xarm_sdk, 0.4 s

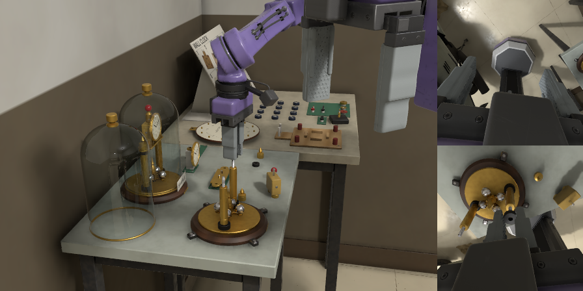R 392 -381 152, 0 0 -100, -81 -59 0, 18. L 531 125 414, 0 0 -100, 0 -100 0, 94. Base. Camera 836 473 551, -40 -84 -37, -90 44 -2
right.set_servo_cartesian([392.0, -380.5, 151.7, 179.9, -0.3, -54.1])
right.set_gripper_position(160)
left.set_servo_cartesian([531.1, 125.2, 414.1, -180.0, 0.0, 0.0])
left.set_gripper_position(850)
base.move(0.0, 0.0, 0.0)

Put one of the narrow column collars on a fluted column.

right.set_servo_cartesian([391.9, -381.5, 144.7, 179.9, -0.3, -54.1])
right.set_gripper_position(0)
left.set_servo_cartesian([531.1, 125.3, 414.1, -180.0, 0.0, 0.0])
base.move(0.1, 0.0, 0.0)
